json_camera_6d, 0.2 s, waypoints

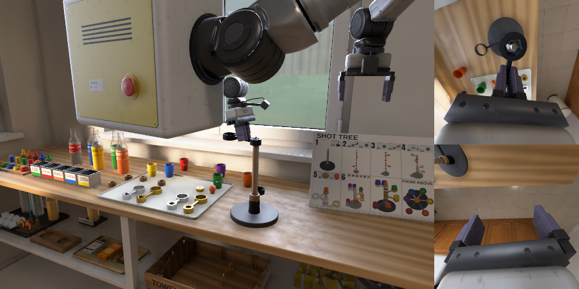R 374 -124 746, 1 97 23, 96 6 -27, 94. L 94 -25 1009, 19 98 5, -70 17 -69, 7. Base. Camera 1294, 0 -97 -23
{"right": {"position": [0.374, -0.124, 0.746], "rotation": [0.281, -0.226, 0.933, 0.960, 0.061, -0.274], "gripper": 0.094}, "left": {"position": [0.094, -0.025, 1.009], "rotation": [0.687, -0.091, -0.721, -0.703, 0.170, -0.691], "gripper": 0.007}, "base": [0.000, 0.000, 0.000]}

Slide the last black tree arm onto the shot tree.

{"right": {"position": [0.374, -0.124, 0.746], "rotation": [0.281, -0.226, 0.933, 0.960, 0.061, -0.274], "gripper": 0.094}, "left": {"position": [0.093, -0.005, 1.014], "rotation": [0.687, -0.091, -0.721, -0.702, 0.170, -0.691], "gripper": 0.000}, "base": [0.000, 0.000, 0.000]}
